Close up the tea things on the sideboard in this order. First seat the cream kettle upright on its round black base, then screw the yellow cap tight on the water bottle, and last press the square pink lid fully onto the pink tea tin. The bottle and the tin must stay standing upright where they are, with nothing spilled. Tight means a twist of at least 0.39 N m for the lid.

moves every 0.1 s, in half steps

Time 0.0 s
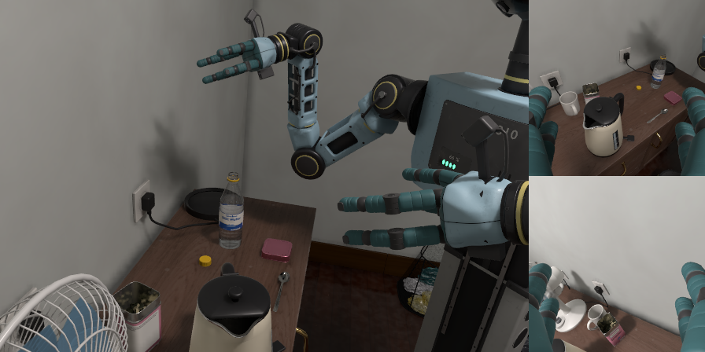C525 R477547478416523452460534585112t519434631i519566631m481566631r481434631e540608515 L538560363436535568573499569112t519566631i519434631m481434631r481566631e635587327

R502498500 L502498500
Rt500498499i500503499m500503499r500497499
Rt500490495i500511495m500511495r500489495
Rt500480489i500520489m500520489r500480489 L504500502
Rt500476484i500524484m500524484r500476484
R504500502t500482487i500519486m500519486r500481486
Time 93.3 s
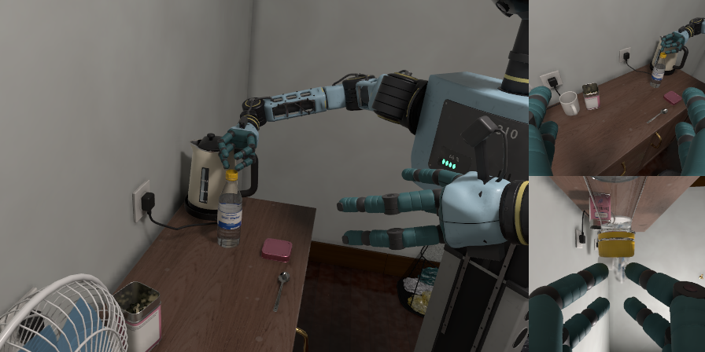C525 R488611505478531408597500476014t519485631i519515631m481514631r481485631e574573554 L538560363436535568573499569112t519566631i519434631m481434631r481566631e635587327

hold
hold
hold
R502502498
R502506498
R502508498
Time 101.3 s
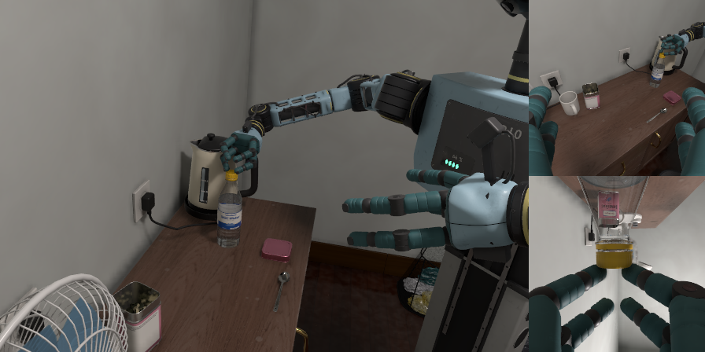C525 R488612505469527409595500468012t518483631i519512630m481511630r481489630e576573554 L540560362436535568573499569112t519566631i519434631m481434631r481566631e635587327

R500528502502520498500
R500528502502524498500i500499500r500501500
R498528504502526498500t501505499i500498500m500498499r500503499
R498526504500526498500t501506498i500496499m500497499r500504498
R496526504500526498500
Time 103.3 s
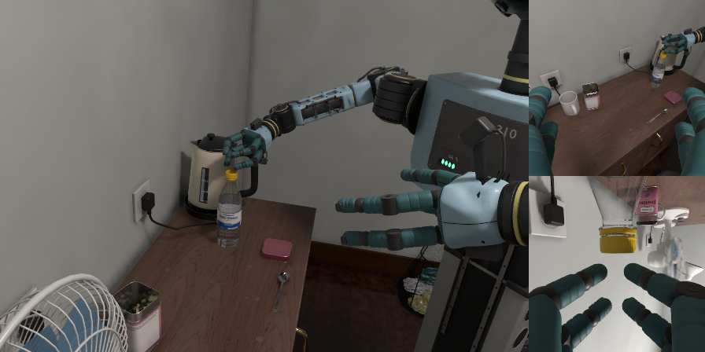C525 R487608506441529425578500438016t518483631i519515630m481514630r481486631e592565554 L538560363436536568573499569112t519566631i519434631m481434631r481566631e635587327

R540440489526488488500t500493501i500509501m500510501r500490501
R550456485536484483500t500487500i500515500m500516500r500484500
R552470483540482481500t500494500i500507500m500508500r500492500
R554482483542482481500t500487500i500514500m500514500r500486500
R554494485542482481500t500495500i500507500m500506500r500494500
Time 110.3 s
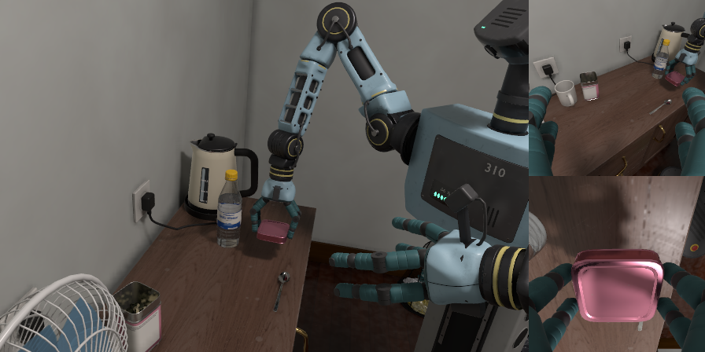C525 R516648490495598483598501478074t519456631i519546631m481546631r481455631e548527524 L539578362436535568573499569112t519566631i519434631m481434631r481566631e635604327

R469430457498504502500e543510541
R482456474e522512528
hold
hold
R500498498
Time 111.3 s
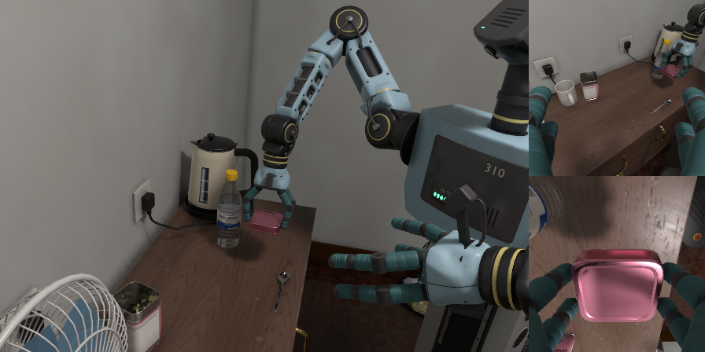C525 R511639484494598482597502477074t519456631i519546631m481546631r481455631e554530532 L538578362436535568573499569112t519566631i519434631m481434631r481566631e635604327

Re517578574
Re515586570
Re515590564
Re513590554
Re513588546
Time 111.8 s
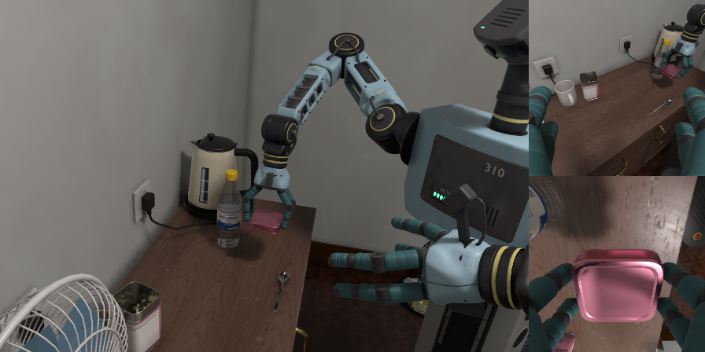C525 R511639485494598482597502477074t519456631i519546631m481546631r481455631e558547546 L538578362436535568573499569112t519566631i519434631m481434631r481566631e635604327

Re513588540
Re511584532
Re508580524
Re506576518
Re506574514
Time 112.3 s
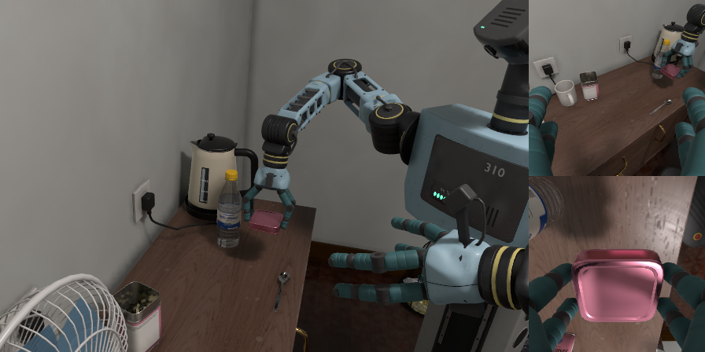C525 R511639485494598482597502476074t519456631i519546631m481546631r481455631e561564552 L538578362436535568573499569112t519566631i519434631m481434631r481566631e635604327

Re508574512
Re504564506
hold
hold
hold
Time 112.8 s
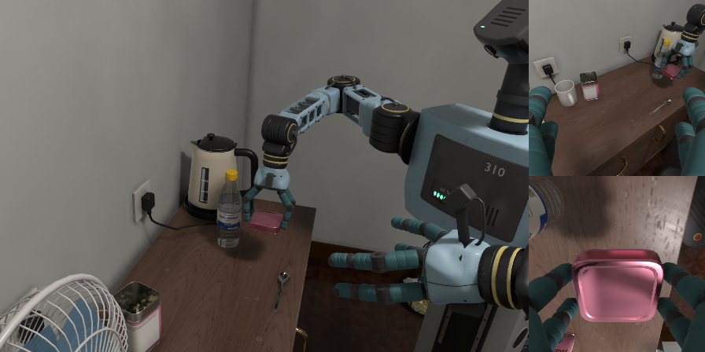C525 R511639484494598482597502477074t519456631i519546631m481546631r481455631e562575554 L538578362436535568573499569112t519566631i519434631m481434631r481566631e635604327

hold
hold
R486498480500502502500
R465496457498504502500
R439494429498508504500
R420492407498510506500
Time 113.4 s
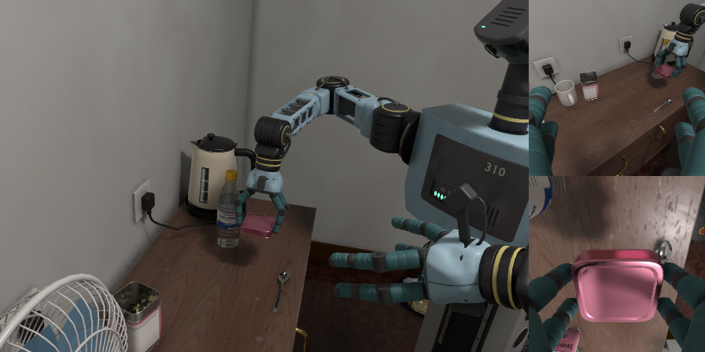C525 R505638477492598482597503474074t519456631i519546631m481546631r481455631e554575551 L538578363436535568573499569112t519566631i519434631m481434631r481566631e635604327

R410490396498512508500
R408488388496514508500
R408488388496514508500
R408488388496514508500
R406488386496514508500
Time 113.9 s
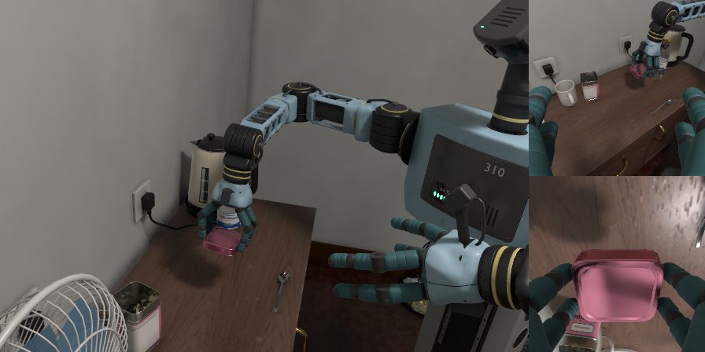C525 R485636455487597482594506465074t519456631i519546631m481546631r481455631e529577535 L538578362436536568573499569112t519566631i519434631m481434631r481566631e635604327

R406488386496514510500e416504391
R406490386496514510500e428502387
R406488388496512510500e438496383
R406488388496512510500
R406488390496514510500
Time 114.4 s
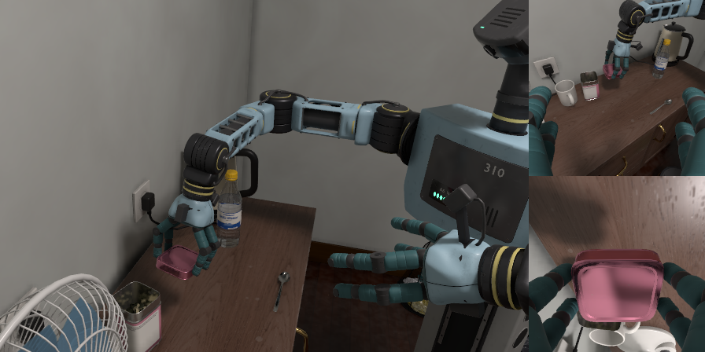C525 R465635431481596481590509457074t519456631i519546631m481546631r481455631e514578511 L538578362436536568573499569112t519566631i519434631m481434631r481566631e635604327

R408488392496514510500
R416492399496512510500
R439502425496508508500
R463512455
R484512480
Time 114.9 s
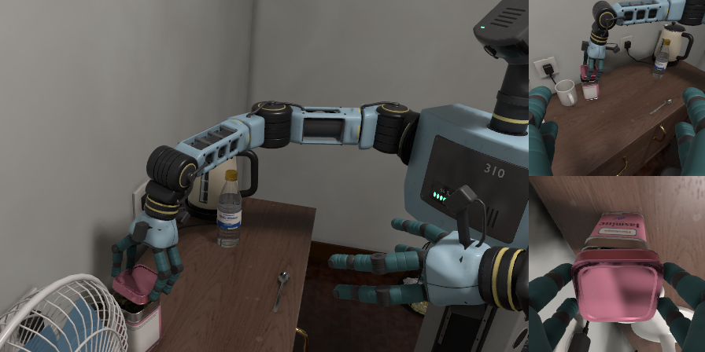C525 R452635414476595481587512451074t519456631i519546631m481546631r481455631e510579488 L538578362436535568573499569112t519566631i519434631m481434631r481566631e635604327

R494506496498502504500
hold
hold
hold
R500510502
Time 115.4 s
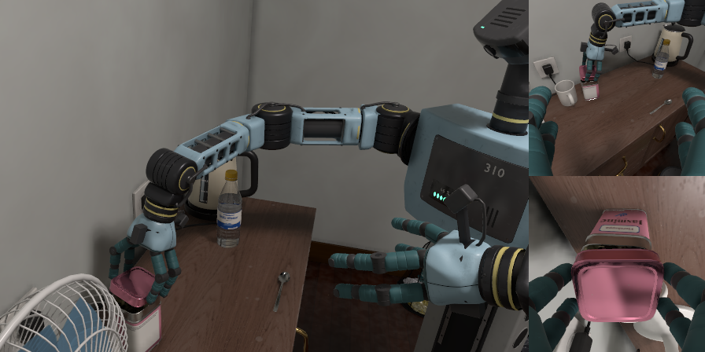C525 R451636414475595481586513451074t519456631i519546631m481546631r481455631e510579487 L538578362436535568573499569112t519566631i519434631m481434631r481566631e635604327

R500518502500500498500
R500522502
R498518502
R496510500
R494504500
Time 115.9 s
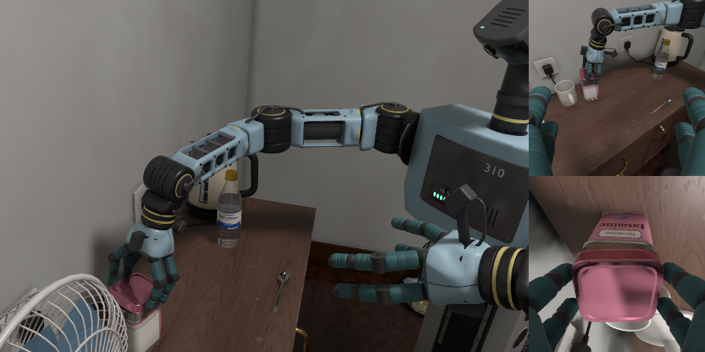C525 R450639414476595481586512451074t519456631i519546631m481546631r481455631e510581486 L538578362436535568573499569112t519566631i519434631m481434631r481566631e635604327

R494500498
R492500500502500500500
R494500500502500494500
R494502500504500488500
R496504500504500484500
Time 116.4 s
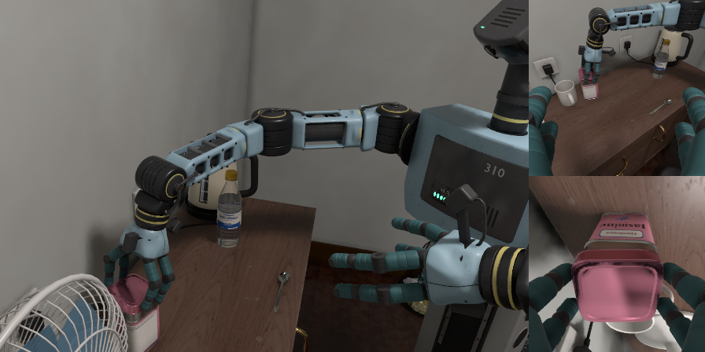C525 R448640414480596482587509451074t519456631i519546631m481546631r481455631e510581482 L538578362436535568573499569112t519566631i519434631m481434631r481566631e635604327

R496506498506500482500
R498506498506500482500
R500506500506500484500
R502508500504500488500
R504512502
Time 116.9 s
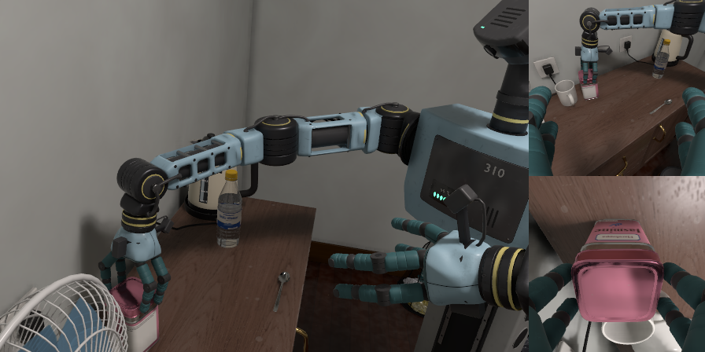C525 R448642413492599485587500451074t519456631i519546631m481546631r481455631e512582470 L538578362436535568573499569112t519566631i519434631m481434631r481566631e635604327

hold
Ri501462493m501458491r501539492
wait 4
Ri501462493m501458491r501539492
R504498506i501462493m501458491r501539492
Ri501462493m501458491r501539492
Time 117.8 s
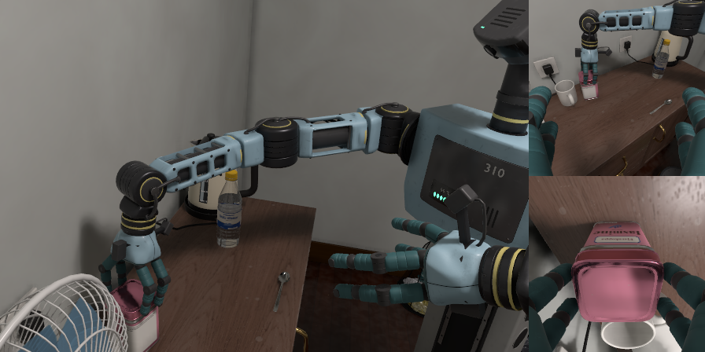C525 R448643413492599486587500451074t519456631i519546631m481546631r481455631e513582469 L538578362436535568573499569112t519566631i519434631m481434631r481566631e635604327

Ri501462493m501458491r501539492
Ri501462493m501458491r501539492
Ri501462493m501458491r501539492
Ri501462493m501458491r501539492
Ri501462493m501458491r501539492
R504504502i501462493m501458491r501539492
R504508502i501462493m501458491r501539492
R504514502i501462493m501459492r501539493
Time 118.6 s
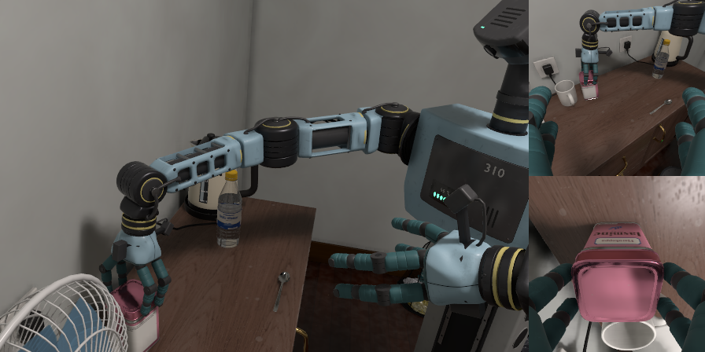C525 R448643414492599486587500451074t519456631i519546631m481546631r481455631e513583469 L538578362436535568573499569112t519566631i519434631m481434631r481566631e635604327

R504514502i501462494m501458492r501539493
R504520502i501462494m501459492r501539493
R502524502i501462494m501459492r501539493
R502524502i501462494m501459492r501539493
hold
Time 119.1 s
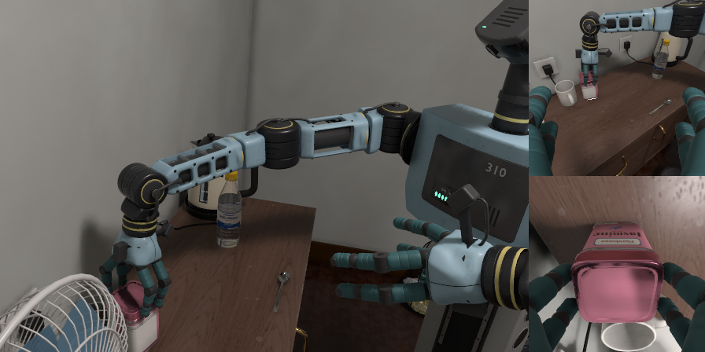C525 R448644414492599485587500451074t519456631i519546631m481546631r481455631e513583468 L539578362436535568573499569112t519566631i519434631m481434631r481566631e635604327

hold
hold
R502514502
R502506502
R502498502
R504492504
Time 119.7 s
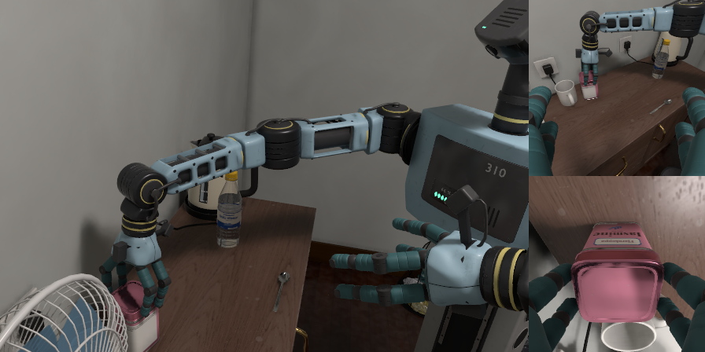C525 R448644414492599486587500451074t519456631i519546631m481546631r481455631e513583468 L539578362436535568573499569112t519566631i519434631m481434631r481566631e635604327

hold
R504492504
hold
hold
hold
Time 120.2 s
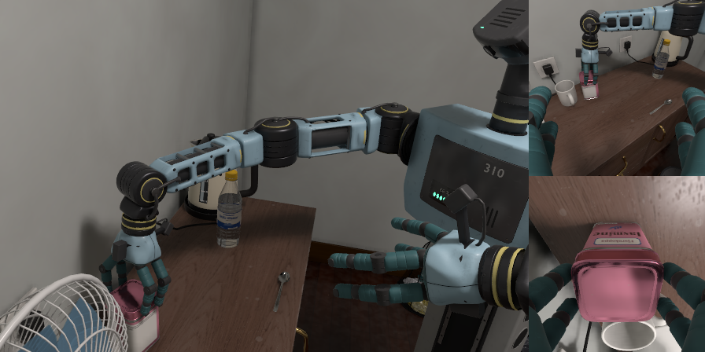C525 R448643414492599486587500451074t519456631i519546631m481546631r481455631e512583470 L538578362436535568573499569112t519566631i519434631m481434631r481566631e635604327

hold
hold
R504500502
R504504502
hold
hold
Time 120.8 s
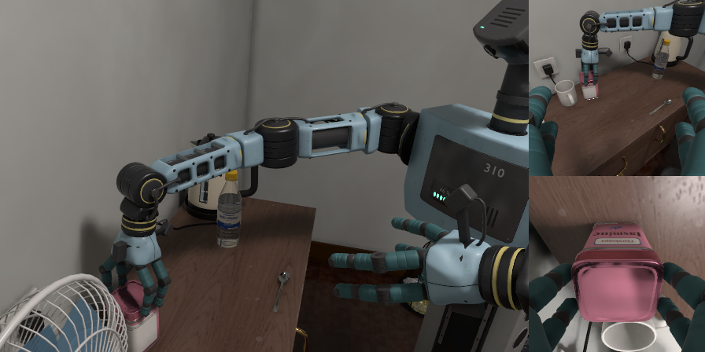C525 R448644414492599486587500451074t519456631i519546631m481546631r481455631e513583469 L539578362436535568573499569112t519566631i519434631m481434631r481566631e635604327

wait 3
Rt500518499i500470497m500469496r500530496
Rt500506500i500490500m500489500r500510500
Rt500499500i500501500m500501500r500499500
Rt500497500i500503500m500503500r500497500
Rt500495500i500505500m500505500r500496500
Rt500487500i500512500m500512500r500488500
Rt500489500i500510500m500509500
Rt500494500i500505500m500505500r500494500
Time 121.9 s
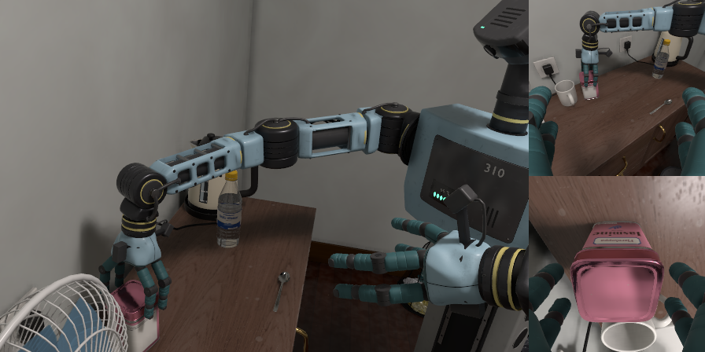C525 R448644414492599486587500451097t519443631i519556631m481557631r481444631e513583469 L538578362436535568573499569112t519566631i519434631m481434631r481566631e635604327

hold
hold
Rt500501500
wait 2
R504476502
R508452504
R522424514
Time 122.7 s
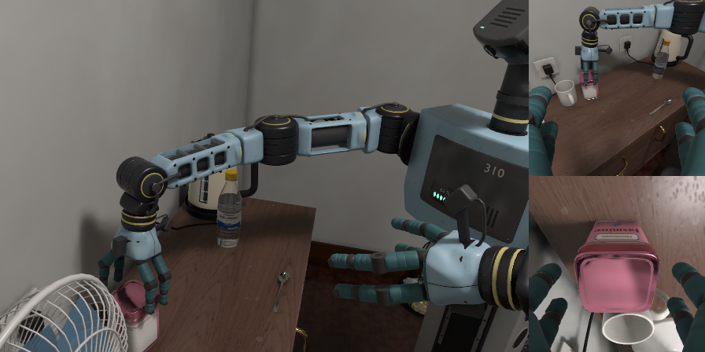C525 R448640414492599486587500451098t519443631i519557631m481557631r481443631e512581470 L538578362436535568573499569112t519566631i519434631m481434631r481566631e635604327

R540412527
R555404539
R563406545
R557422539
R545442529
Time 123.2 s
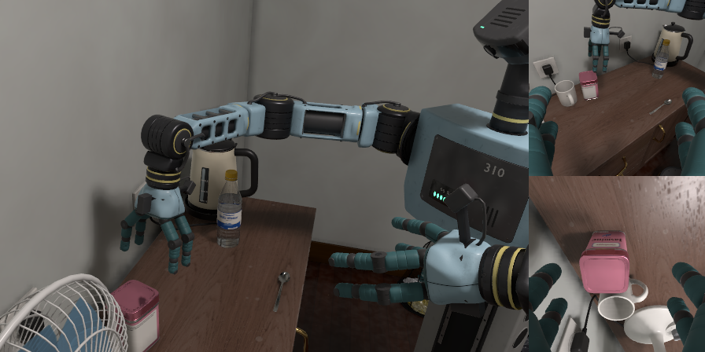C525 R458622421491599485587501451098t519443631i519557631m481557631r481443631e510574488 L539578363436535568573499569112t519566631i519434631m481434631r481566631e635604327

R528464518
hold
R506494504500500498500
R504498502
hold
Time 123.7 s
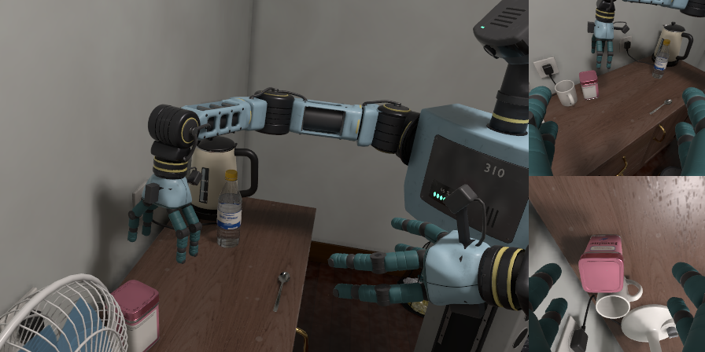C525 R460619422492599486587500451098t519443631i519557631m481557631r481443631e510573492 L538578362436535568573499569112t519566631i519434631m481434631r481566631e635604327

hold
hold
hold
hold
hold
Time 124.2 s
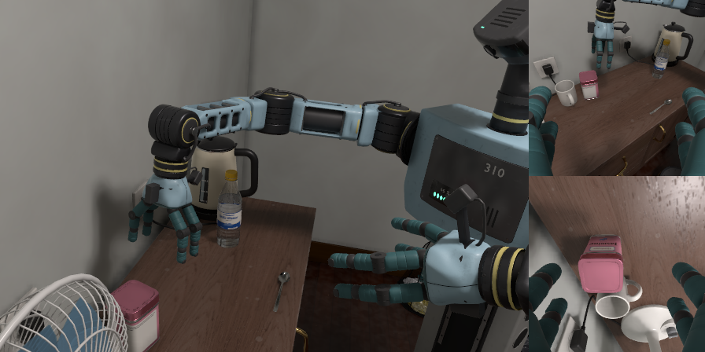C525 R461619422492599486587500451098t519443631i519557631m481557631r481443631e510573492 L538578362436535568573499569112t519566631i519434631m481434631r481566631e635604327

done
